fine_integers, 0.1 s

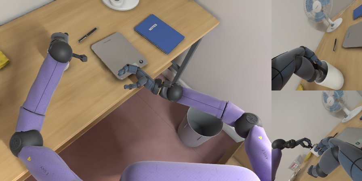R 627 196 117, -37 93 1, 93 37 1, 46, tips 17 9 106, 26 71 107, 7 71 107. L 727 441 131, 19 17 -97, -97 -14 -21, 10, tips 16 -25 106, 26 -50 107, 7 -50 107. Camera 96 283 948, 50 -13 -86, 1 -99 16
62678,19616,11692,-9143,-13670,-9356,4565,1662,930,10556,2632,7055,10659,718,7055,10659,72687,44137,13063,-22042,18712,-517,953,1554,-2464,10604,2632,-4976,10692,718,-4976,10692

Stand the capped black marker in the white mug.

62696,19616,11673,-9145,-13669,-9356,4557,1645,943,10557,2632,7060,10655,718,7059,10655,72699,44150,13011,-22045,18712,-517,1872,1607,-1872,10547,2632,-5784,10636,718,-5784,10636
